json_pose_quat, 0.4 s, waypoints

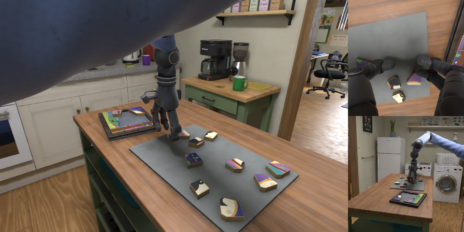R 661 -72 59, 1 4 -100, 27 96 4, 48, tips 0 -36 159, 15 35 161, -15 35 161. Base. Camera 259 -584 403, 60 70 -39, 76 -65 0
{"arm": {"position": [0.661, -0.072, 0.059], "rotation": [0.005, 0.134, 0.991, 0.020], "gripper": 0.048, "thumb": [0.000, -0.036, 0.159], "index": [0.015, 0.035, 0.161], "middle": [-0.015, 0.035, 0.161]}, "base": [0.000, 0.000, 0.000]}

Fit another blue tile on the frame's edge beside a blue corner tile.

{"arm": {"position": [0.662, -0.192, 0.050], "rotation": [0.004, 0.134, 0.991, 0.015], "index": [0.015, 0.034, 0.161]}}
